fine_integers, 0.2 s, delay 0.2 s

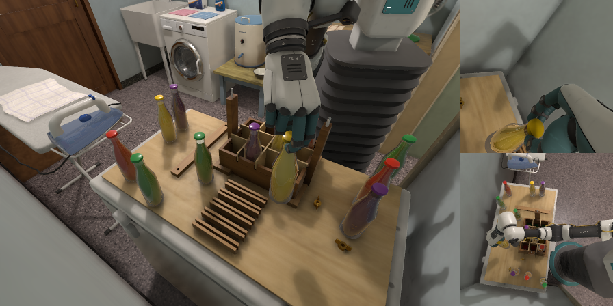R 612 -306 1168, 1 0 -100, 96 27 1, 18, tips 14 29 124, 24 61 125, 6 62 126, -10 43 56, -22 41 51. Base. Camera 922 -351 1425, -70 -15 -70, -18 98 -3
61250,-30592,116770,18951,24913,151,1777,1444,2875,12373,2364,6091,12512,644,6213,12565,-986,4313,5579,-2157,4132,5120,0,0,0

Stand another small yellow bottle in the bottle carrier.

52003,-32404,119301,18993,25004,91,322,1578,4557,11874,2279,5325,12244,616,5263,12165,-1024,4274,5565,-2092,4055,5144,-3,7,1
